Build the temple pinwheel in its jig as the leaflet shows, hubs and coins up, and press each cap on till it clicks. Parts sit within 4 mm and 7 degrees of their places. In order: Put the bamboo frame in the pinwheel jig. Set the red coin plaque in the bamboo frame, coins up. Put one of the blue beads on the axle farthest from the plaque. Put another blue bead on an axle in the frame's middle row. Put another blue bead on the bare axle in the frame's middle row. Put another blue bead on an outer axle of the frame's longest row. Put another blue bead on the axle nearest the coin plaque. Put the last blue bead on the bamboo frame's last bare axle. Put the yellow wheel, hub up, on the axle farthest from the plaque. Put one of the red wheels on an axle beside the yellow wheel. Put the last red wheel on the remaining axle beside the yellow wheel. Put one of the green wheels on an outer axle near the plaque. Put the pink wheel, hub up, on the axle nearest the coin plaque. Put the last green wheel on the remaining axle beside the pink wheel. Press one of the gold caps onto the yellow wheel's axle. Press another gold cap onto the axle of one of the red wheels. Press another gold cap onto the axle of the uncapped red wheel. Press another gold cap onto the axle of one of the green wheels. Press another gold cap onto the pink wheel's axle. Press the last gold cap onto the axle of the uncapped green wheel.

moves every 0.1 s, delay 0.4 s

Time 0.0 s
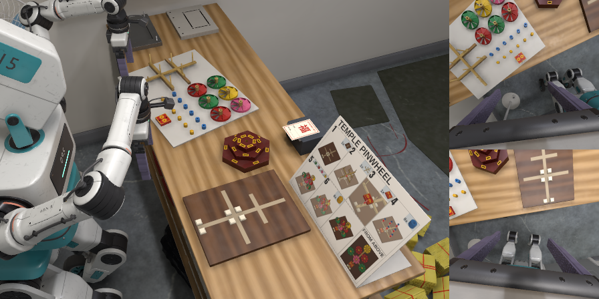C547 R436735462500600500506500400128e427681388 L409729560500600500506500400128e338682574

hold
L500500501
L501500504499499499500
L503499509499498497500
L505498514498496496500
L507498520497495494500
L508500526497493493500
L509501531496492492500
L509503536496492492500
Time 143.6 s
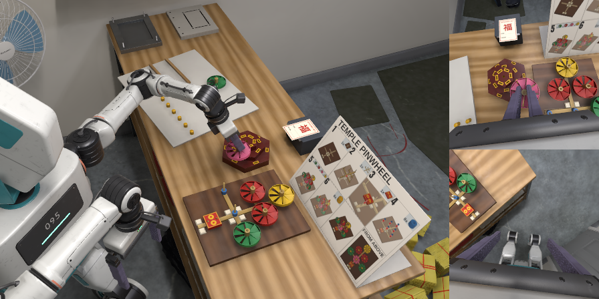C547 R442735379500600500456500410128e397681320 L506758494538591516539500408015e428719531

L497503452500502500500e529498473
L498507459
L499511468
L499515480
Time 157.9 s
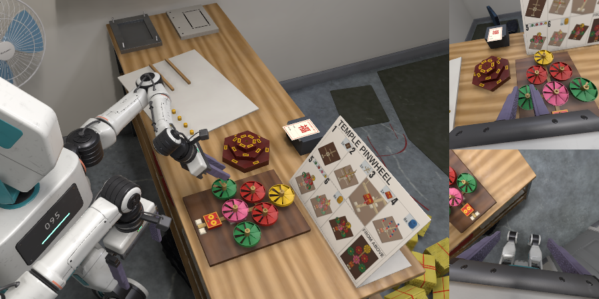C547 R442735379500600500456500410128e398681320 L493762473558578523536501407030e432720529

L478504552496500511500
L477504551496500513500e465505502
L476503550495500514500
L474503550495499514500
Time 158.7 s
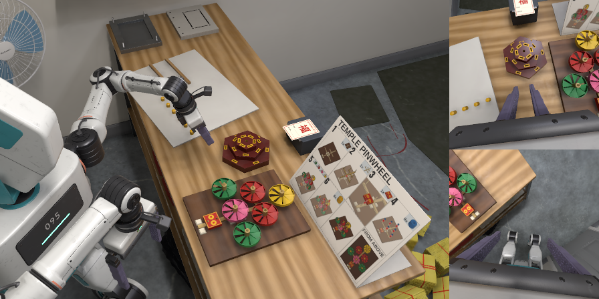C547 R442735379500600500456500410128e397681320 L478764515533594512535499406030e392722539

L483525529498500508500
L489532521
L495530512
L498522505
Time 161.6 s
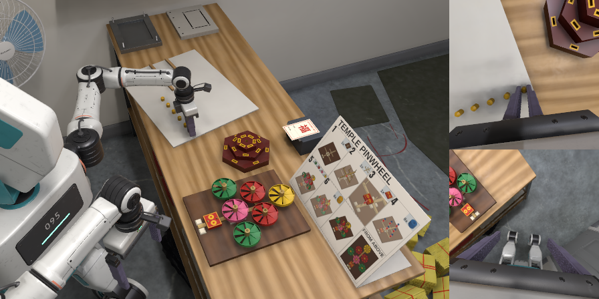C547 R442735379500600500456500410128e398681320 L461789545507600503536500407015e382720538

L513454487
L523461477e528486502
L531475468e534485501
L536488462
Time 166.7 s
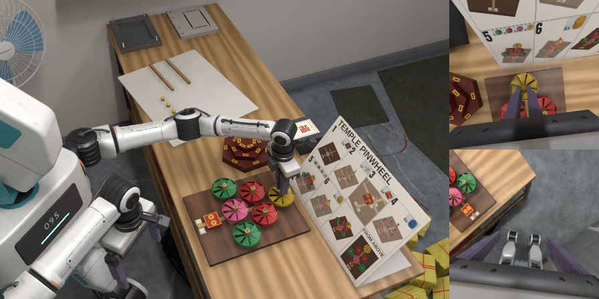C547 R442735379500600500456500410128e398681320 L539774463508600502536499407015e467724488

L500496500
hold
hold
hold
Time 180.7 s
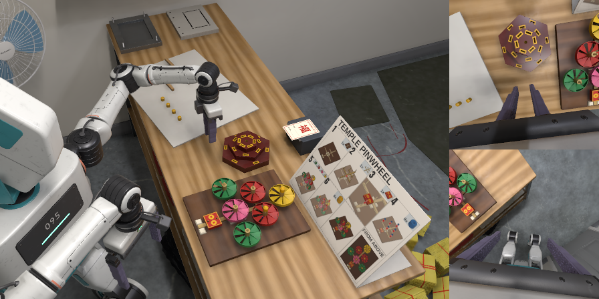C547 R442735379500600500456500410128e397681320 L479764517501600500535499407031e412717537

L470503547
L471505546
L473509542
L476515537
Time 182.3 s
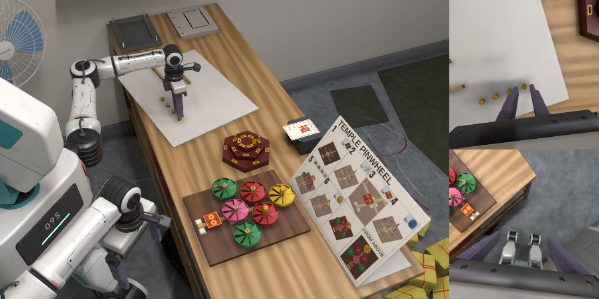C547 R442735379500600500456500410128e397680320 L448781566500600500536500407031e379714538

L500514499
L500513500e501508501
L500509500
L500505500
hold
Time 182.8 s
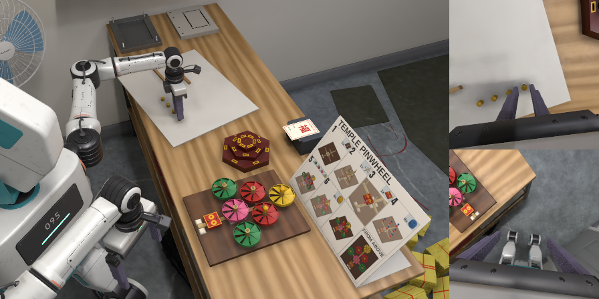C547 R442735379500600500456500410128e397680320 L448784566500600500536500407031e379715538

L500500500
L500500500500500500469
hold
hold
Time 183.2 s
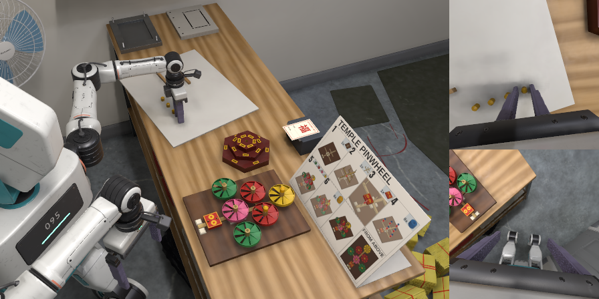C547 R442735379500600500456500410128e397680320 L448789565500600500535500407031e379717538

hold
hold
hold
hold
hold
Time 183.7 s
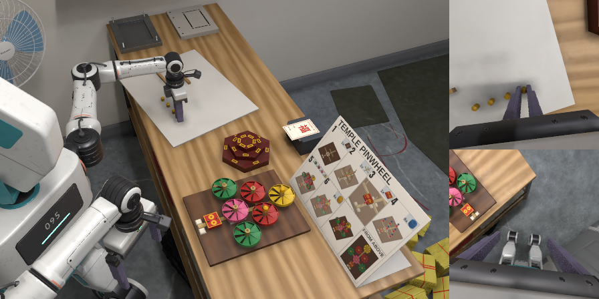C547 R442735379500600500456500410128e397680320 L448789565500600500535500407015e379717538

L500492500
L500482500
L501468499
L503457496
L509455487
L517460476
L524474466
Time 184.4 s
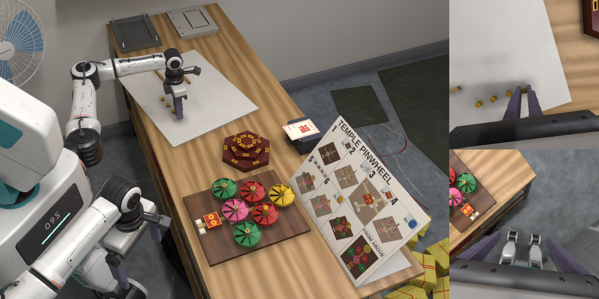C547 R442735379500600500456500410128e397680320 L448783565500600500535500407015e378716538

L528487459
L530495456
L531498456
L531500456e530507502
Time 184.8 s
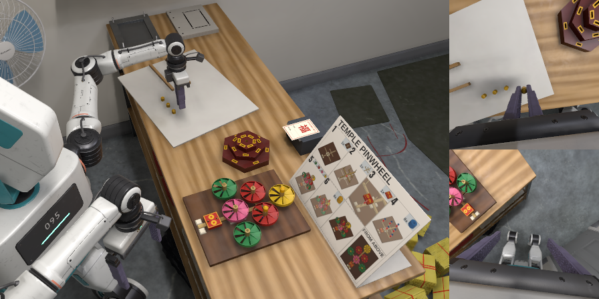C547 R442735379500600500456500410128e397680320 L453765558500600501536500407015e381710538

L531500456
L532500456
L531501456
L531500456
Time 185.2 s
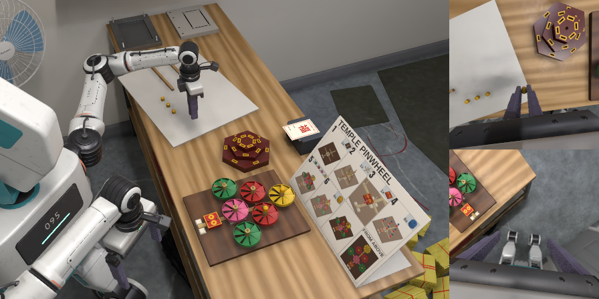C547 R442735379500600500456500410128e397680320 L466763539500600501536501407015e391709538

L531500456
L531500456
L531500456
L531500456
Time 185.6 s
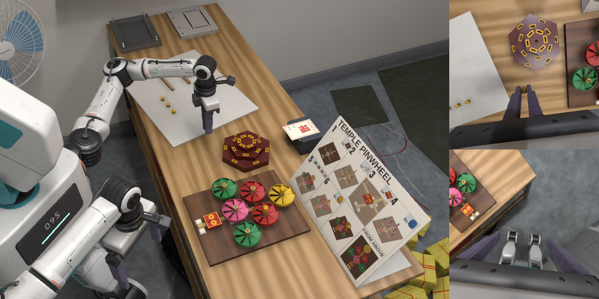C547 R442735379500600500456500410128e397680320 L480763520500600501536501407015e407712538

L531500456
L531500456
L530500457
L529501459
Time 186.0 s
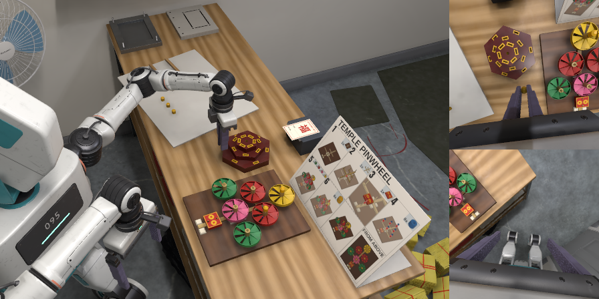C547 R442735379500600500456500410128e397680320 L493763500500600500536500407015e426717532

L527503462e530505469
L522508468e522502475
L517512475
L511515485
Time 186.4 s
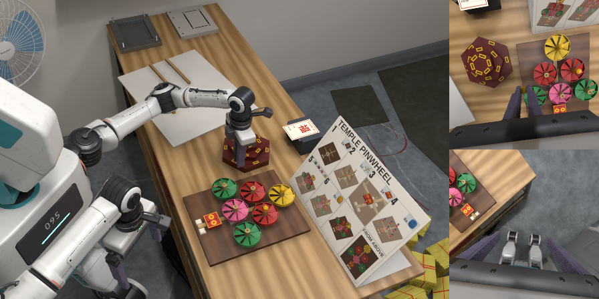C547 R442735379500600500456500410128e397680320 L506763481499600500536500407015e446724519

L506515493
L502510497
hold
hold
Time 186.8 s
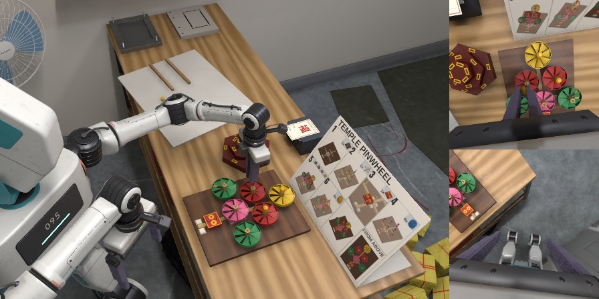C547 R442735379500600500456500410128e397681320 L515767468500600500536500407015e456726507

hold
L500502500
L500505500
L500508500
L500509500
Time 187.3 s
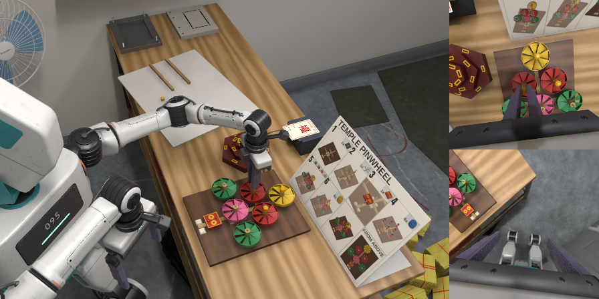C547 R442735379500600500456500410128e397680320 L516770467500600500536500407015e457727506

L500508500
L500508500
L500508500
L500510500
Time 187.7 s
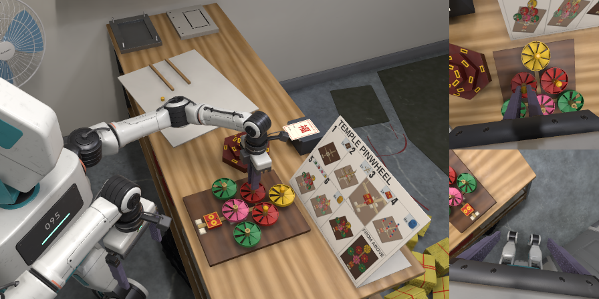C547 R442735379500600500456500410128e397680320 L516772467500600500536500407015e457728506

hold
hold
L500506500
L500503500
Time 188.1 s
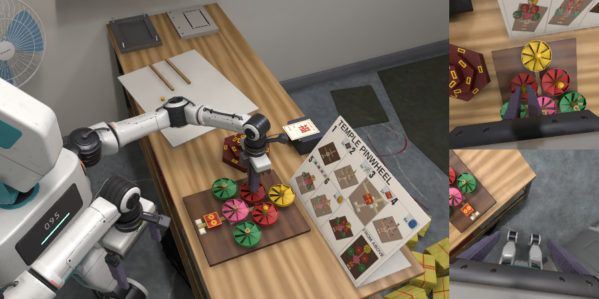C547 R442735379500600500456500410128e397680320 L516775467501600500536499407015e456728507

L500499500
L500496500
hold
hold
L500499500
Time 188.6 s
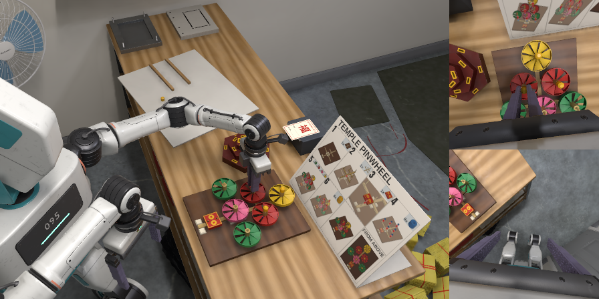C547 R442735379500600500456500410128e397681320 L516775467500600500536500407015e456728507

hold
hold
L500501500
L500502500500500500513
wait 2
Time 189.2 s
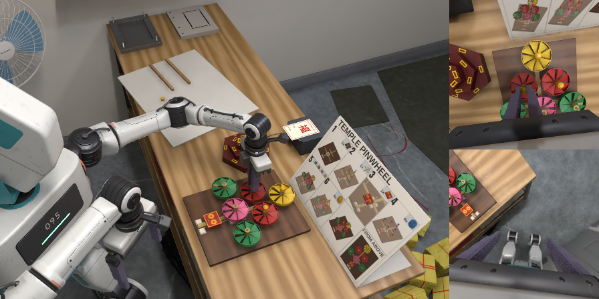C547 R442735379500600500456500410128e397680320 L516774467500600500535500407015e456728507

hold
hold
hold
L500501500
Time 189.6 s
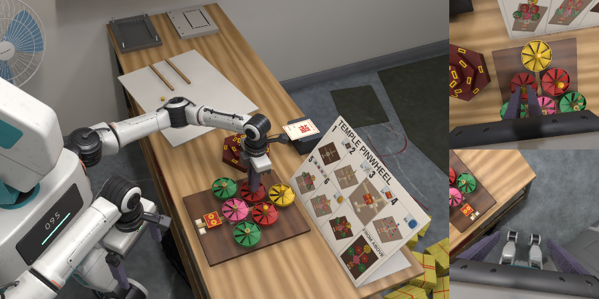C547 R442735379500600500456500410128e397680320 L516774467500600500535500406015e456728507

hold
hold
hold
L500491500
L499482501500500500503
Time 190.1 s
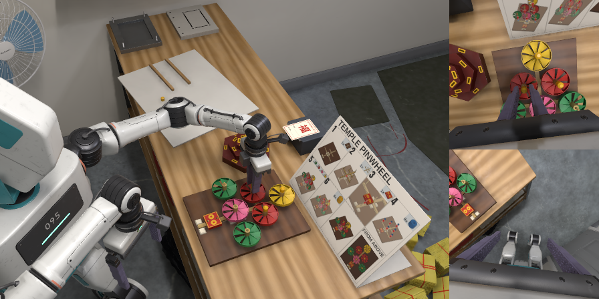C547 R442735379500600500456500410128e397680320 L516774467500600500535500407028e456728507

L494475508
L487474519e491486514
L478483532e478486528
L471494541500500500503e467491536
L468500545
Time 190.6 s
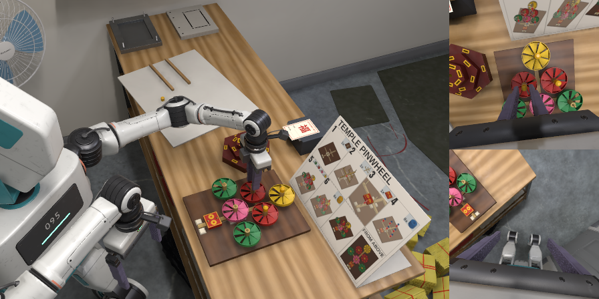C547 R442735379500600500456500410128e397680320 L516769467500600500535500406028e457727506

L468501546
L468502546
L468502546
L469501546
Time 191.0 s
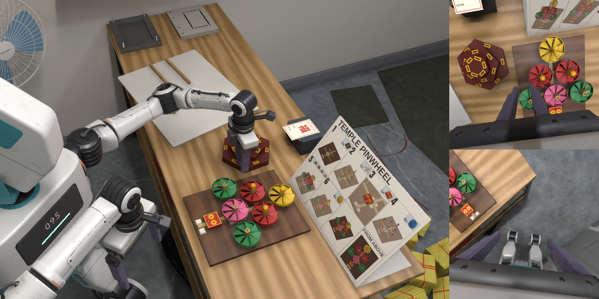C547 R442735379500600500456500410128e397681320 L505763482501600500535500406031e448723517

L469500545
L468501545
L468501546
L468501546
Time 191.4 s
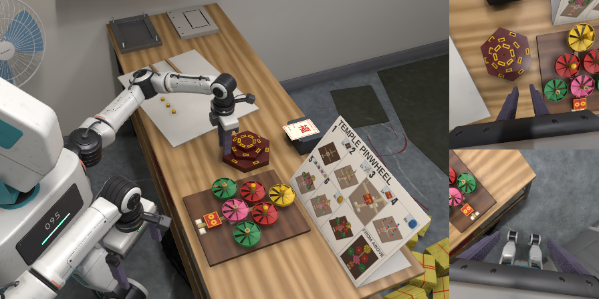C547 R442735379500600500456500410128e397681320 L492764503501600500535500406031e428718531

L468501546
L468501546e465498502
L468501546
L468501546
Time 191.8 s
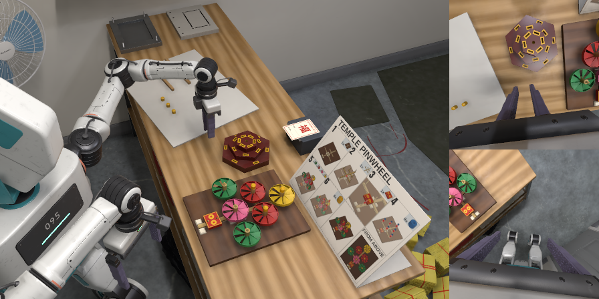C547 R442735379500600500456500410128e397681320 L478764523501600500535500406031e408712537

L468501546
L469503546
L469505545
L471509541
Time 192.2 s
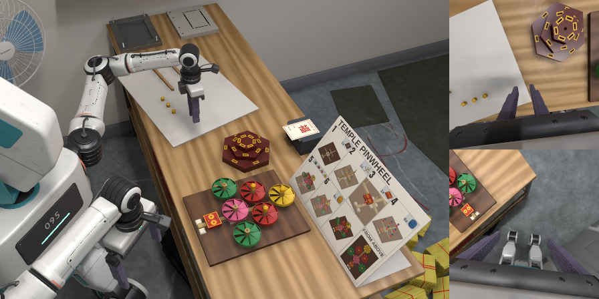C547 R442735379500600500456500410128e397680320 L464765543501600500535500406031e392710539

L475515537
L480524530
L484530523
L490527514
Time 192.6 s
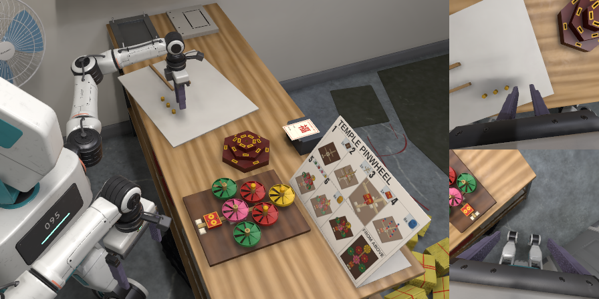C547 R442735379500600500456500410128e397680320 L450766563500600500535500406031e381710538

L496521506e499511501
L499511502
hold
hold
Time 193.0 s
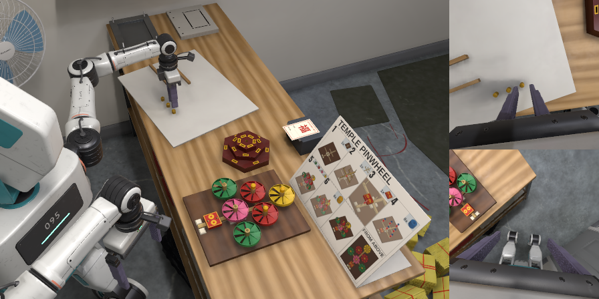C547 R442735379500600500456500410128e397680320 L442777575500600500535500406031e378713537

hold
L500504500
L500508500
L501512500
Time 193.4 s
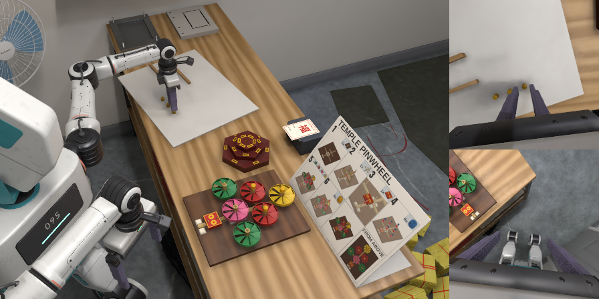C547 R442735379500600500456500410128e397680320 L442781576500600500535500406031e377716537

L501515500
L500513500
L500509500
L500505500
hold
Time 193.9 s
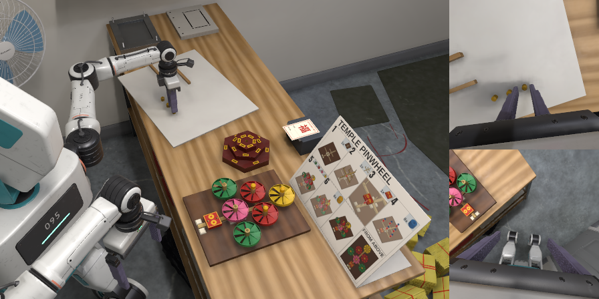C547 R442735379500600500456500410128e397680320 L442784576500600500535500406031e377716537

hold
L500499500500500500469
hold
L500500500
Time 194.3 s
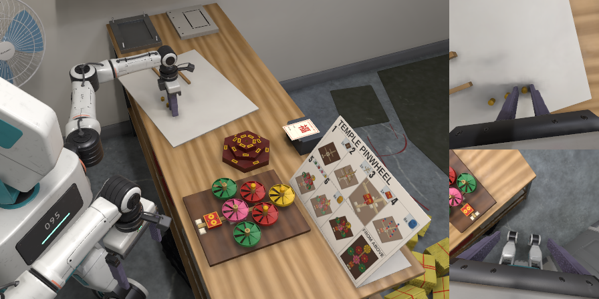C547 R442735379500600500456500410128e397680320 L442789576500600500535500406031e377718538

hold
hold
hold
hold
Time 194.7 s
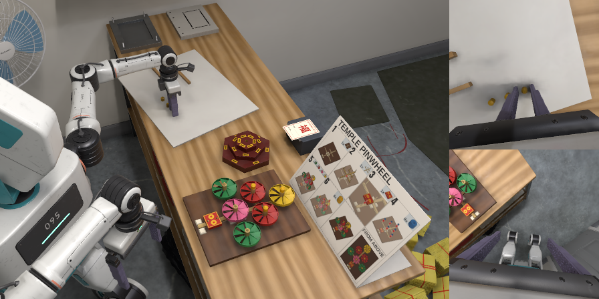C547 R442735379500600500456500410128e397680320 L442789576500600500535500406031e377718538

hold
L500492500
L500481499
L500466498
L503454494
L508454482
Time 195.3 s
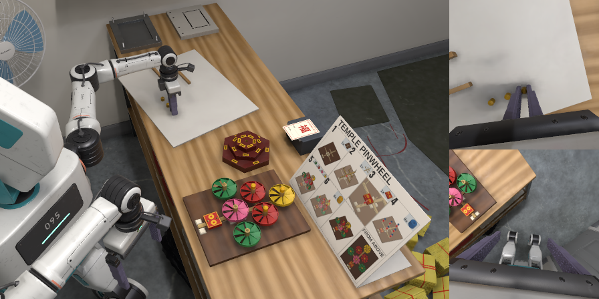C547 R442735379500600500456500410128e397680320 L442789576500600500535500406015e377718538

L514461470
L519475459
L522489452
L524497449
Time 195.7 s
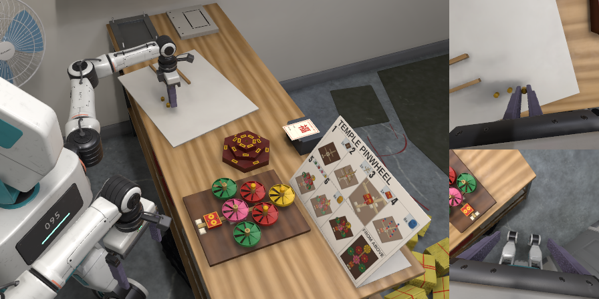C547 R442735379500600500456500410128e397680320 L442775575501600501536500407015e377713537

L525499449
L524500448e518502503
L524500448e522503503
L524501449e527504503
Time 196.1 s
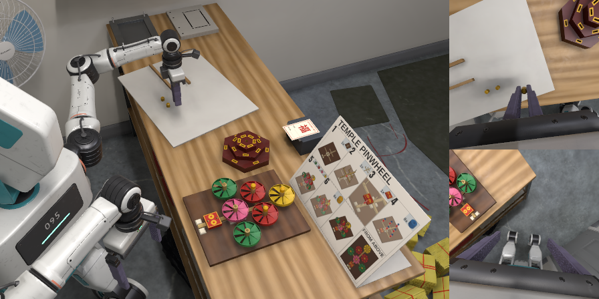C547 R442735379500600500456500410128e397680320 L450763558500600501536501407015e379709537

L524501449
L524500449
L523500449499500500500
L524500449
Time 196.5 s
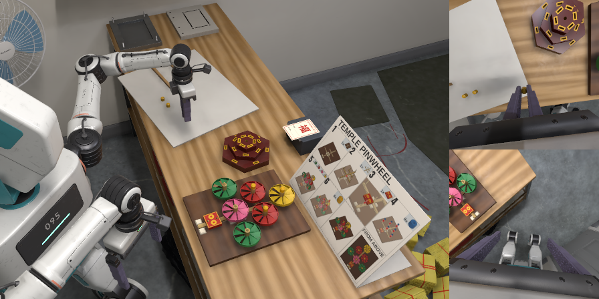C547 R442735379500600500456500410128e397681320 L460763535500600501536501407015e386709538

L524500449
L524500449
L524500449
L524500449
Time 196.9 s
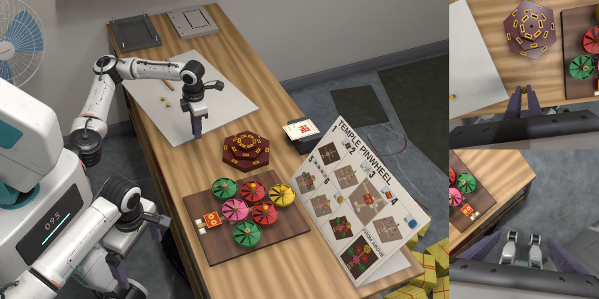C547 R442735379500600500456500410128e397681320 L470763513500600501536501407015e401710538

L524500449
L524500449
L524500449e546515466
L523500449e541508464
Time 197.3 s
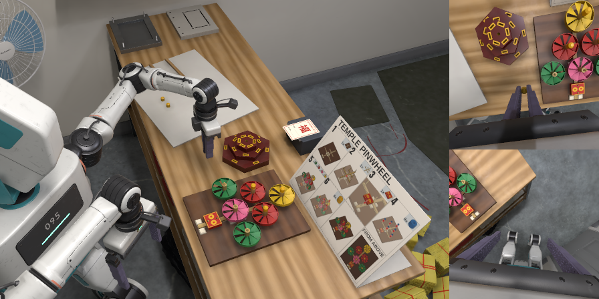C547 R442735379500600500456500410128e397681320 L481763491500600501536501407015e423716533

L523500449e537501462
L524500449e533494461
Re500500500 L524500449e528486462
Re500500500 L523501452e523483464
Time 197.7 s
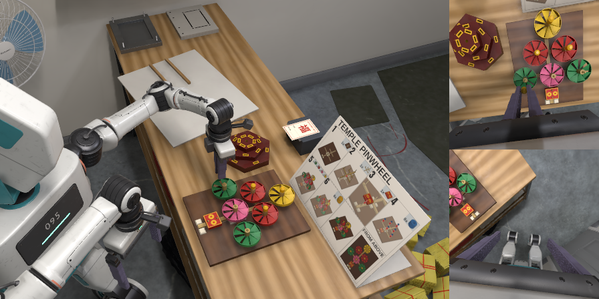C547 R442735379500600500456500410128e397680320 L491763468499600500536500407015e445724520

L521502457e519488464
L518507464e515496468
L514512471
L509516481
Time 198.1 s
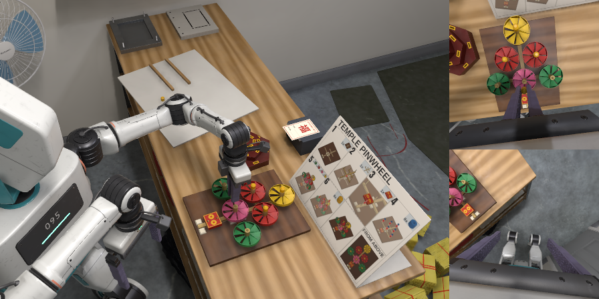C547 R442735379500600500456500410128e397680320 L501763446499600501536501407015e460722502

L504517490
L502511497
hold
L500500500
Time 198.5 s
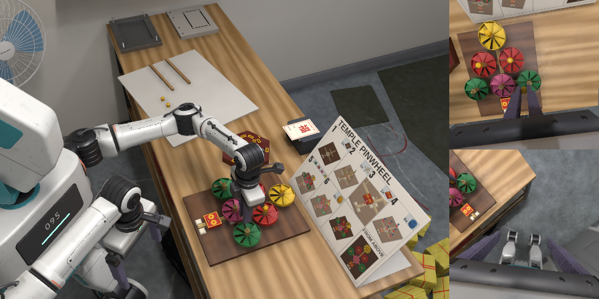C547 R442735379500600500456500410128e397680320 L509766429500600500536501407015e467719487

hold
hold
L500503500
L500505500
